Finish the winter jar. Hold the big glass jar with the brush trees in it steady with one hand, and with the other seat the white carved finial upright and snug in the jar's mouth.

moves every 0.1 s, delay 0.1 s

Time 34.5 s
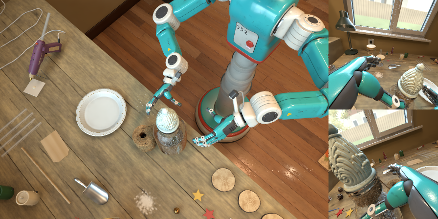C567 R485683331523531408403500476063t510478572i514584573m502584574r492584571l480579559e489677420 L512654306421549536542500591063t510516577i514423578m503422579r492422576l481425563e600646322

R493493535
R496496522
R499498510
Rl500501499
L501500501
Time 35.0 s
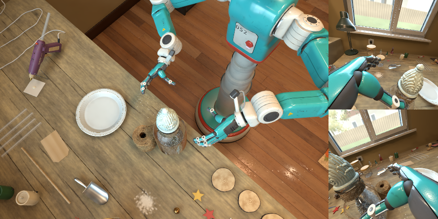C567 R481680346523530407403500476063t510478572i514583573m502584574r492584571l480580558e486672435 L512654306421549536542500591063t510516577i514423578m503422579r492422576l481425563e600646322

hold
hold
hold
hold
hold
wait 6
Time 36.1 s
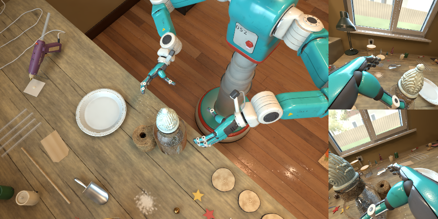C567 R481680346523531408403500476063t510478572i514583573m502584574r492584571l480581557e486672435 L512654306421550536542500591063t510516577i514423578m503422579r492422576l481425563e600646322

hold
hold
hold
hold
hold
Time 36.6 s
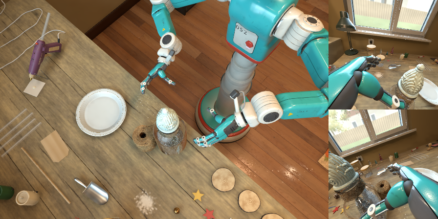C567 R481680346523531408403500476063t510478572i514583573m502584574r492584571l480581557e486672435 L512654306421550536542500591063t510516577i514423578m503422579r492422576l481425563e600646322

hold
hold
hold
hold
hold
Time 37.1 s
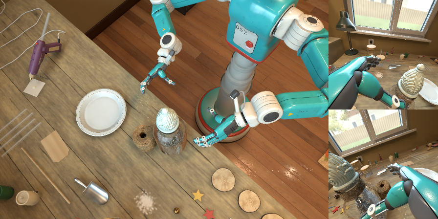C567 R481680346523531408403500476063t510478572i514583573m502584574r492584571l480581557e486672435 L512654306421550536542500591063t510516577i514423578m503422579r492422576l481425563e600646322

done
